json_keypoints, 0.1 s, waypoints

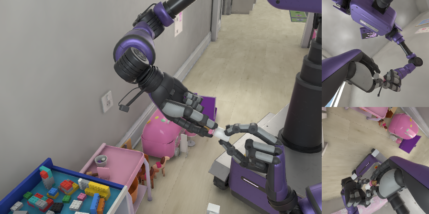R 551 -161 560, -33 89 -32, -50 -45 -74, 22, tips 22 59 217, 42 107 219, 11 106 219, -18 75 98, -39 73 89. L 525 -95 537, 35 -89 30, 30 -19 -93, 24, tips 33 -54 217, 42 -105 220, 11 -103 219, -18 -75 98, -39 -73 89. Camera 1165 252 1078, -59 -62 -51, -71 70 -4
{"right": {"points": [589.9, -268.2, 598.2, 561.1, -152.0, 575.5, 540.2, -170.7, 544.7], "thumb": [21.8, 58.8, 216.6], "index": [42.2, 107.2, 219.1], "middle": [11.0, 106.1, 218.6], "ring": [-17.6, 74.8, 98.1], "little": [-38.8, 73.2, 89.1]}, "left": {"points": [482.8, 11.7, 500.8, 531.6, -99.1, 516.1, 518.3, -90.6, 556.9], "thumb": [32.8, -54.2, 217.0], "index": [41.9, -105.0, 219.6], "middle": [10.5, -103.3, 218.7], "ring": [-17.6, -75.2, 97.8], "little": [-38.5, -73.4, 88.8]}}

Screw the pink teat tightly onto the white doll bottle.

{"right": {"points": [590.1, -269.3, 598.2, 557.5, -156.5, 570.2, 544.0, -168.3, 550.8], "thumb": [38.3, 84.0, 209.0], "index": [38.3, 92.4, 213.9], "middle": [10.2, 94.7, 214.0], "ring": [-18.3, 74.8, 98.3], "little": [-38.0, 73.2, 89.1]}, "left": {"points": [481.7, 13.5, 499.1, 531.5, -97.7, 512.3, 515.6, -88.2, 558.4], "thumb": [31.6, -50.3, 217.2], "index": [42.0, -108.2, 219.6], "middle": [10.1, -107.3, 218.9], "ring": [-18.2, -76.2, 97.7], "little": [-37.6, -73.4, 89.0]}}
